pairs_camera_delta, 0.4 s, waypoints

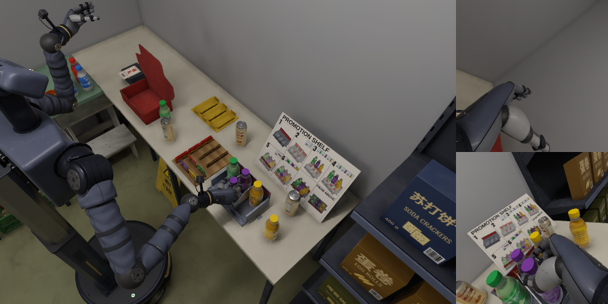R 22 123 1296, 32 -43 85, 94 27 -22, 17, tips 15 24 124, 15 69 126, 6 43 74, -10 41 66, -22 39 59. L -550 -574 1275, 88 -41 24, 47 71 -53, 96, tips 15 12 123, 21 -106 124, 4 -106 125, -13 -107 122, -28 -104 102. Base. Camera 1272, -1 -60 -80

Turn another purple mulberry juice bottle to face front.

R: position x=+0 y=+0 z=+0 grip=-17 thumb thumb_x=+1 thumb_y=+15 thumb_z=-3 index index_x=+2 index_y=-17 index_z=-5 middle middle_x=+0 middle_y=+0 middle_z=-3 ring ring_x=+0 ring_y=+0 ring_z=-3 little little_x=+1 little_y=+0 little_z=-3 | L: position x=+0 y=+0 z=+0 | base forward=+0 left=+0 turn_left=+0.0
